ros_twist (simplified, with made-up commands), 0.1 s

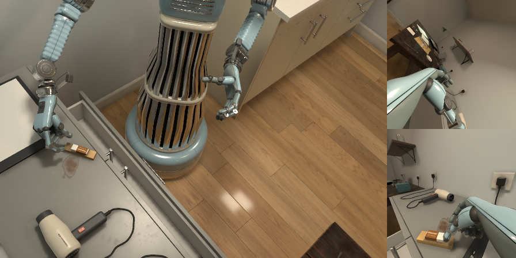R 516 -367 554, 14 62 -77, 98 -22 0, 15, tips 17 61 127, 17 116 127, 7 70 81, -9 63 72, -21 60 63. L 378 106 737, 45 -89 12, -89 -44 10, 108, tips 16 -23 126, 25 -155 127, 7 -155 127, -11 -156 122, -28 -156 103. Camera 1135 -75 1709, -53 10 -84, -5 99 16

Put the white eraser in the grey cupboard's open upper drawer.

right_twist: {linear: {x: 0.002, y: 0.082, z: -0.054}, angular: {x: 0.02, y: -0.03, z: 0.00}}
right_gripper: {position: 0.014}
right_thumb: {thumb_x: 0.000, thumb_y: 0.000, thumb_z: 0.000}
right_index: {index_x: 0.000, index_y: 0.000, index_z: 0.000}
right_middle: {middle_x: 0.000, middle_y: 0.000, middle_z: 0.000}
right_ring: {ring_x: 0.000, ring_y: 0.000, ring_z: 0.000}
right_little: {little_x: 0.000, little_y: 0.000, little_z: 0.000}
left_twist: {linear: {x: 0.000, y: 0.000, z: 0.000}, angular: {x: 0.00, y: 0.00, z: 0.00}}
left_gripper: {position: 0.108}
left_thumb: {thumb_x: 0.000, thumb_y: 0.000, thumb_z: 0.000}
left_index: {index_x: 0.000, index_y: 0.000, index_z: 0.000}
left_middle: {middle_x: 0.000, middle_y: 0.000, middle_z: 0.000}
left_ring: {ring_x: 0.000, ring_y: 0.000, ring_z: 0.000}
left_little: {little_x: 0.000, little_y: 0.000, little_z: 0.000}
